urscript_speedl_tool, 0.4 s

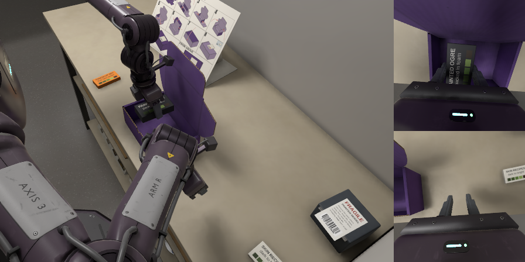R 42 702 424, 37 90 23, 53 0 -85, 32. L -95 719 706, 15 98 10, 53 0 -85, 57. Base. Camera 1665, 4 76 65, 100 -6 0

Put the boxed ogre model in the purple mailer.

speedl(in_tool([0.001, -0.004, -0.001, 0.00, 0.00, 0.00]), a=5) # right
rq_move(182) # right
speedl(in_tool([-0.013, 0.001, 0.173, 0.01, 0.00, 0.00]), a=5) # left
rq_move(145) # left
set_base([0.000, 0.000, 0.000])
